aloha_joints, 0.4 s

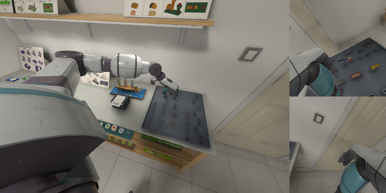R joints 109 56 -51 119 -108 102 -127, 648 -246 496, 0 0 -100, 100 0 0, 119, tips 21 -14 152, 30 130 154, 6 130 155. L joints 90 73 -78 109 98 -42 -25, 657 312 132, 3 -9 -100, -61 78 -9, 14, tips 21 -34 153, 23 -83 155, 8 -55 93. Torso joints 474. Base. Head 48 44. Camera 175 61 639, 49 53 -69, 74 -68 0
[1.565, 1.279, -1.369, 1.898, 1.715, -0.739, -0.439, 0.12, 0.021, -0.034, 0.153, 0.023, -0.083, 0.155, 0.008, -0.055, 0.093, 1.902, 0.979, -0.888, 2.074, -1.887, 1.788, -2.217, 1.00, 0.021, -0.014, 0.152, 0.030, 0.130, 0.154, 0.006, 0.130, 0.155, 0.474, 0.000, 0.000, 0.000, 0.829, 0.767]

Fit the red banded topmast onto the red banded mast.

[1.575, 1.108, -1.408, 1.921, 1.398, -0.711, -0.063, 0.12, 0.021, -0.035, 0.153, 0.023, -0.083, 0.155, 0.008, -0.055, 0.093, 1.897, 0.981, -0.889, 2.074, -1.888, 1.783, -2.218, 1.00, 0.021, -0.014, 0.152, 0.030, 0.130, 0.154, 0.006, 0.130, 0.155, 0.475, 0.000, 0.000, 0.000, 0.829, 0.767]
